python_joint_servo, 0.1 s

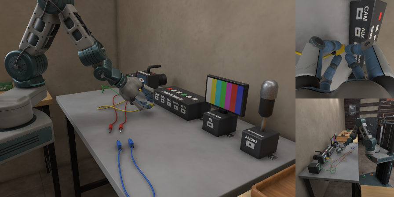R joints -37 97 25 133 -29 -20 10, 552 -207 57, 71 -31 -63, 13 -83 55, 20, tips 0 -25 157, 13 0 153, 0 14 152, -24 0 156. Torso joints 531. Base. Camera -237 -788 391, 76 57 -31, 60 -80 0
arm.servo_j([-0.644, 1.685, 0.437, 2.313, -0.505, -0.345, 0.170])
arm.gripper.move(0.020)
arm.move_thumb(0.000, -0.025, 0.157)
arm.move_index(0.013, 0.000, 0.153)
arm.move_middle(0.000, 0.014, 0.152)
arm.move_ring(-0.024, 0.000, 0.156)
torso.move(0.531)
base.move(0.000, 0.000, 0.000)

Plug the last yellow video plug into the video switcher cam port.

arm.servo_j([-0.675, 1.621, 0.372, 2.310, -0.415, -0.325, 0.273])
arm.gripper.move(0.004)
arm.move_thumb(0.000, -0.019, 0.154)
arm.move_index(0.014, 0.000, 0.153)
arm.move_ring(-0.013, 0.001, 0.151)
